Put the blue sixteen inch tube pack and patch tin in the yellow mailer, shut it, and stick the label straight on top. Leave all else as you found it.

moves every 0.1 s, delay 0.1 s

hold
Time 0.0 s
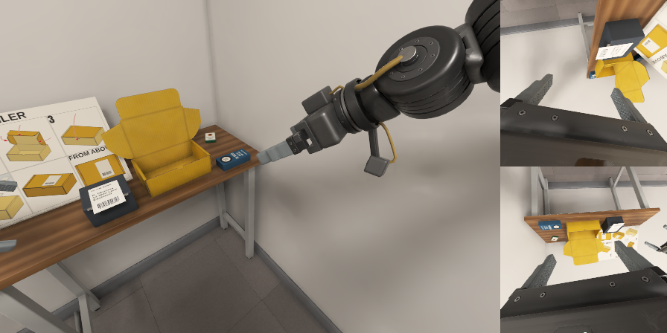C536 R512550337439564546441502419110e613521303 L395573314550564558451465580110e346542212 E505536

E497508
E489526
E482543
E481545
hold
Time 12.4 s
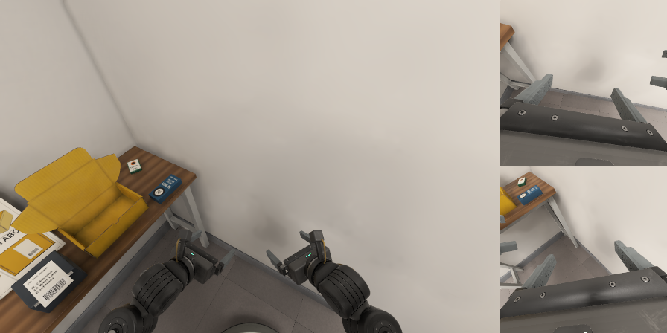C547 R526655316461560570587500549110e594642219 L474655316538561570588500452110e423645210 E500547

hold
hold
hold
hold
hold
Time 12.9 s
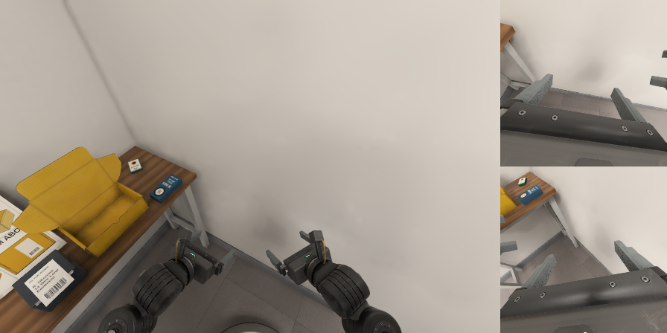C547 R525655317461560570587500549110e593643219 L474655317538560570588500452110e423645211 E500547

hold
L494498504499501499500
L487496510497501497500
L478495517496502496500
L472496521494503495500
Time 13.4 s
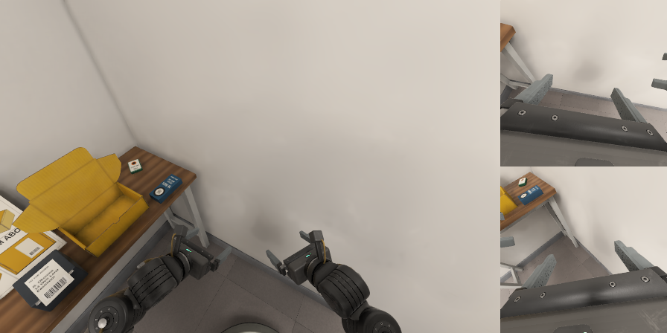C547 R525655317461560570587500549110e593643220 L470653319540561568587497451110e411644219 E500547

L467496524493504495495
L461497529491504495500
L459498534490505496487
L457500540489505497500
L459503542489505498492
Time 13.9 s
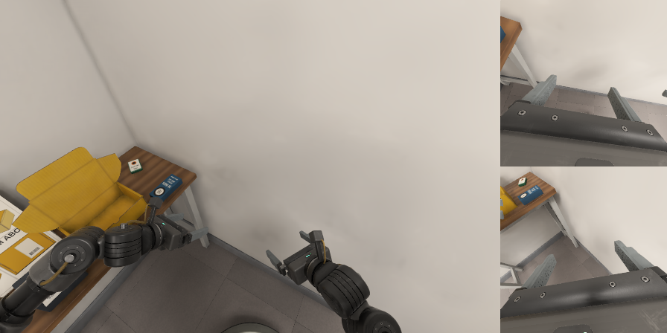C547 R525655317461560570587500549110e593643220 L453652333549565557583484447097e374625252 E500547

L461507544490505501500
L463510545491504503492
L466512546491503506500
L467513545492502508495
L465514547493501511500
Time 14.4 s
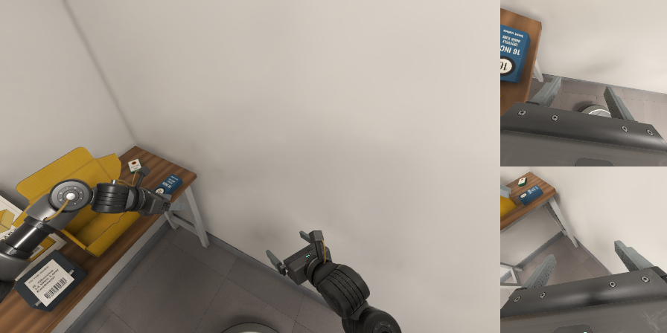C547 R526655317461560570587500549110e593643220 L434656356550576542580478444076e369612272 E500547

L464515546493500513500
L462514546493499516500
L462511544494498517500
L463509540496497517500
L467506532497497515500
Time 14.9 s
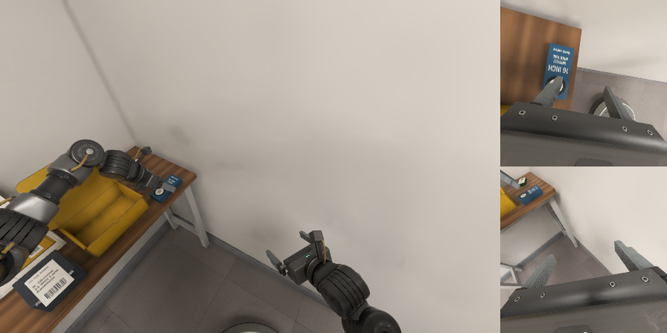C547 R526655317461560570587500549110e593643219 L416663378531589533584490447076e378602295 E500547

L477504521498498511500
L487502511499499506500
L495501504
hold
hold
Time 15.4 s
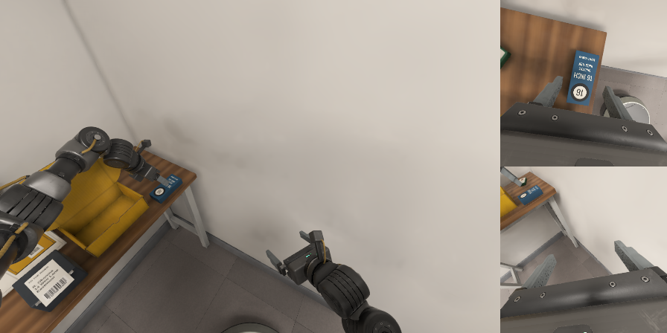C547 R525655317461560570587500549110e593643220 L408664386519593531586500449076e384595305 E500547

hold
L501506501
L501514502
L503524503
L504530505500499501500
L505533505
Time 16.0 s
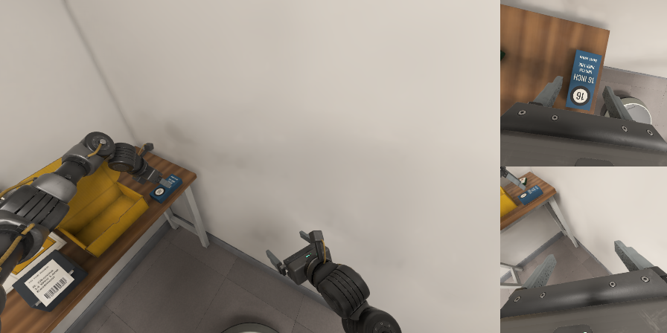C547 R526655317461560570587500549110e593643220 L408671387519593531586500449076e386597306 E500547

L503529505
L502523504
L502515503
L501508501
L501503500
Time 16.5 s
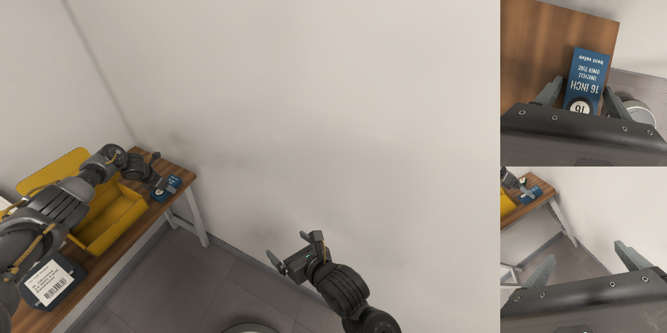C547 R525655317461560570587500549110e593643219 L410682389518593531586500450076e394600308 E500547

hold
hold
L500499500500500500497
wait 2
L500500500500500500497
hold
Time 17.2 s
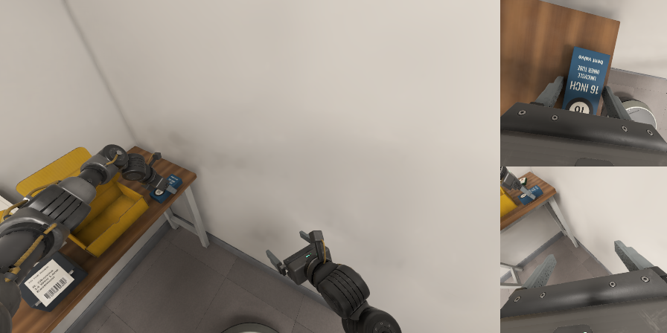C547 R525655317461560570587500549110e593643220 L410683389518593531586500449073e394600309 E500547

L500500500500500500497
hold
L500500500500500500497
hold
L500500500500500500497
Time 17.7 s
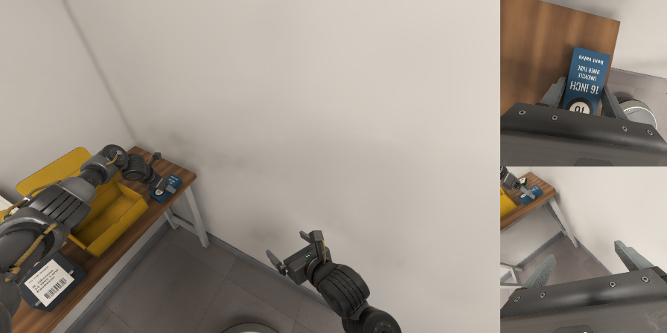C547 R525655317461560570587500549110e593643220 L410683389518593531586500450064e395600309 E500547

hold
L500500500500500500497
hold
L500500500500500500497
hold
hold
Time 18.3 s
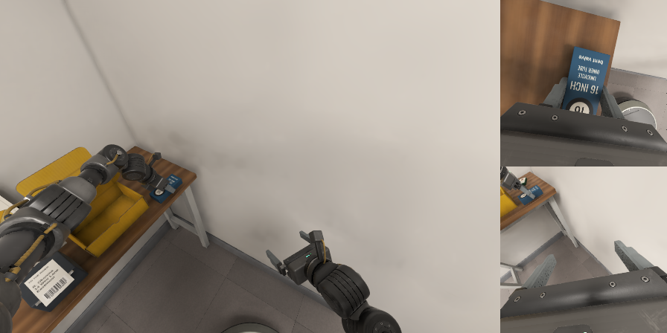C547 R525655317461560570587500549110e593643220 L410683389518593531586500449057e395600309 E500547

L500496500
L500491500
L500484500
L500479499
L500479500
L500486500
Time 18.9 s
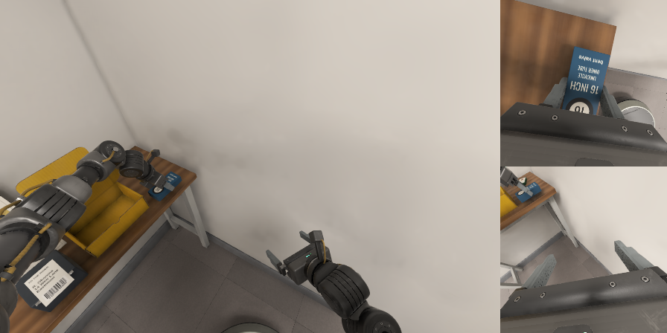C547 R526655317461560570587500549110e593643219 L410678389518593531586500450057e392599308 E500547

L501493500
hold
hold
hold
L501491498502500500500
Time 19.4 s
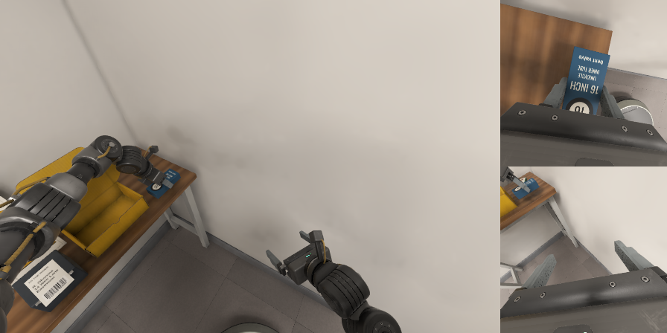C547 R526655317461560570587500549110e593643219 L410674389518593531586500450057e391598308 E500547

L502482496505500501500
L499468491508501501500
L496459485511501501500
L485457477511500501500
L476463470509500501500
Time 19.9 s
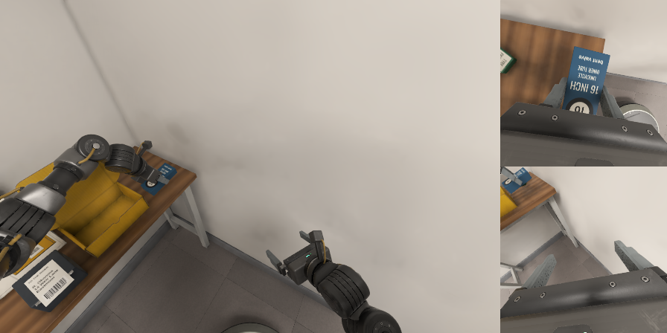C547 R525655317461560570587500549110e593643219 L409661385516589542586508450057e381599299 E500547

L465473466
L460483464501500500500
L455493462498499499500
L454499462495498499500
L452505461492498498500
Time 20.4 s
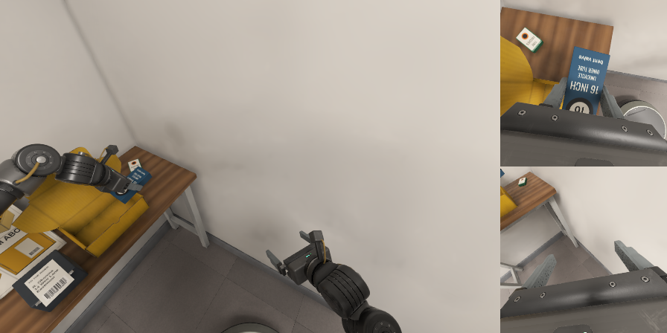C547 R526655317461560570587500549110e594643220 L391651367515587546586511451057e362595280 E500547

L454508463491499498500
L456513468490499498500
L462516476491499499500
L473516486494499499500
L483513494497499500500
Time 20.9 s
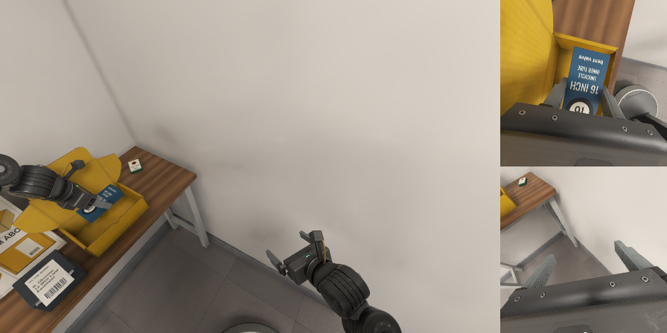C547 R526655317461560570587500549110e594643220 L370657352517593533588501452057e353589269 E500547

L492506499
hold
hold
hold
hold
L500506500
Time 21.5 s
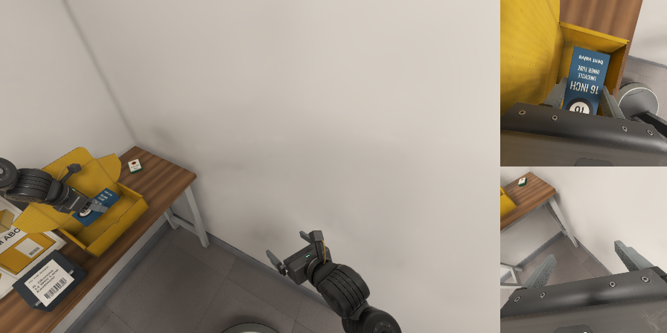C547 R526655317461560570587500549110e593643220 L367659351517593532588500453057e353589269 E500547

L500514500
L501525500
L500533501
L500538500
L500537500
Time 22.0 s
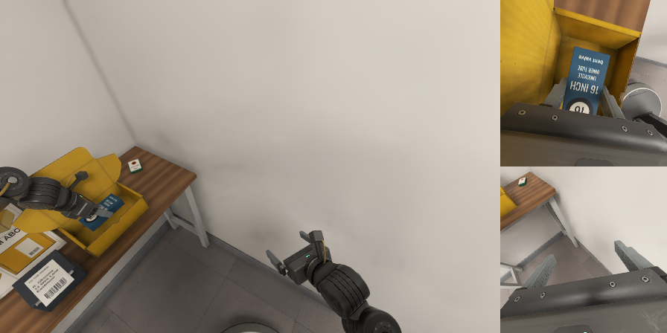C547 R526655317461560570587500549110e593643220 L367670351517593532588500453057e355593270 E500547

L501529500
L501520499
L500510499
L500505500500500500514
hold
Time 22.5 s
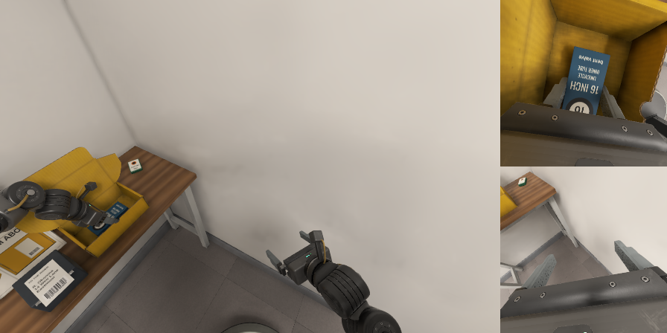C547 R526655317461560570587500549110e593643220 L367682351517593532588500453057e359599271 E500547

L500500500
hold
hold
hold
R496501499500499500500 L500495500
R491502499499497500500 L500488500
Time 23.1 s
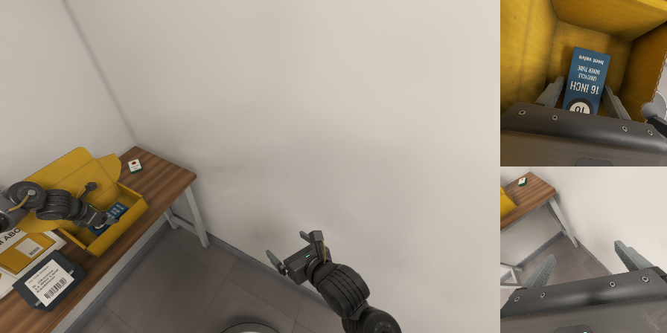C547 R525655317461560570587500549110e593643220 L367682351517593532588500453071e359599271 E500547

R482503497499494500500 L500474501
R476505496499492500493 L501462501
R472506495498491500500 L506453500499501499500
R471505495498490500485 L513450499498502497500
R472504494499490500500 L526453499497502495500e493478506
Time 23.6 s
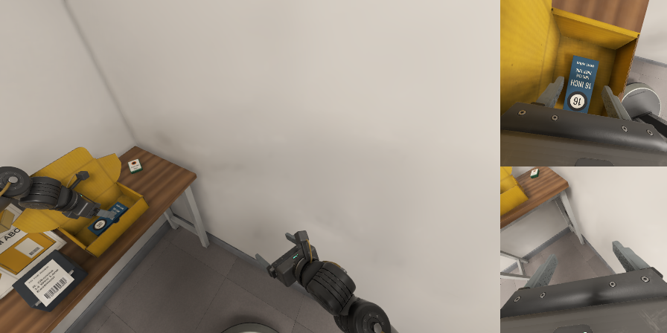C547 R515657315454562564581501558096e593644226 L368666351518593531588499452071e355593270 E500547

R473505493499489500492 L537461498496501493500e494477509
R473504491499489500500 L543474495495496493500e496481509
R474504491499489500493 L543484492494491494497e498486508
R473504490500489501500 L536496490494486497500e499490506
R473504490500489501500 L526503490495482500500e501496504
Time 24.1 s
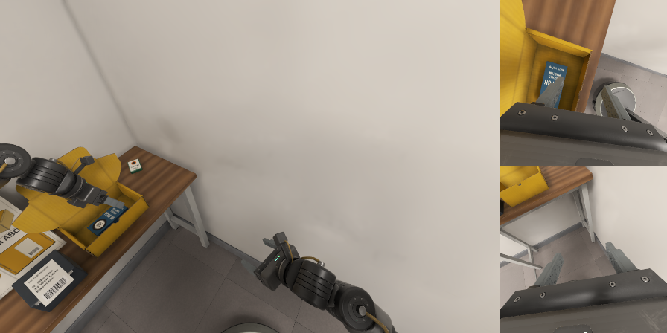C547 R501659311443563553569501572080e594644238 L386651349525593526590488459071e353583273 E500547

R473504489500490501500 L517506490496480502500e502501503
R472504489501490500496 L512506491497480504500e502501504
R471506487501490500500 L508504492498480505500e502496507
R472505488501490501500 L506501494499481505500e502491510
R473505488501491501500 L504499494499481505500e503490512
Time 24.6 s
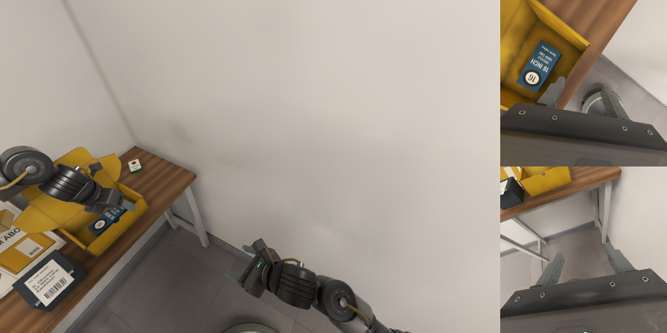C547 R487662306434562543556501583076e589646244 L393653345510596527599492492068e353582276 E500547

R477505490501492501500 L503498495499483505500e504492513
R482504492501494500500 L502498496499487504500e503492511
R489502495501496500500 L501499497500492502500
R495501497
hold
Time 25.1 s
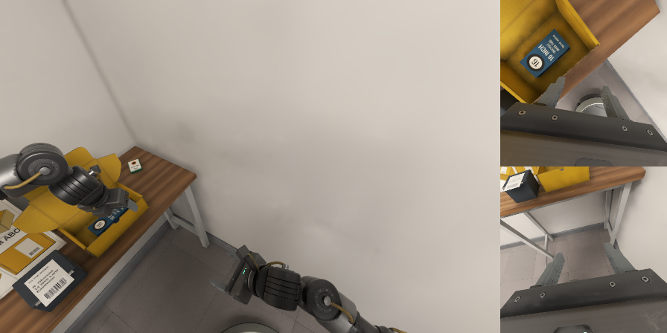C547 R478663302429560537546500589076e583647246 L394653343498596527599498515068e355578281 E500547

hold
R500500500
hold
B503500500
B513500500
B527500500
L500502504499500501500 B541500498
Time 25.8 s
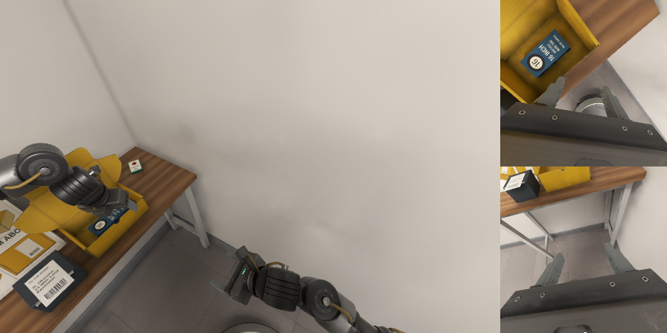C547 R478663302429560537546500589076e583647247 L395652343498596528599498515068e355578282 E500547

B552500497
L501502505 B558500497
B561499498
B561499499
B556500501
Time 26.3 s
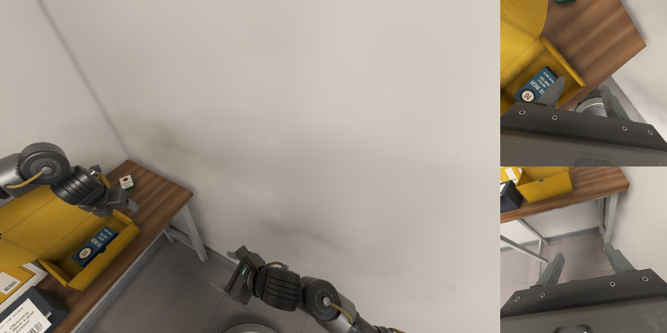C547 R478663301429560537546500589076e583647245 L395653343497596527599499515068e355578281 E500547

B548500502
B538500500
B524500499
B510500500
hold
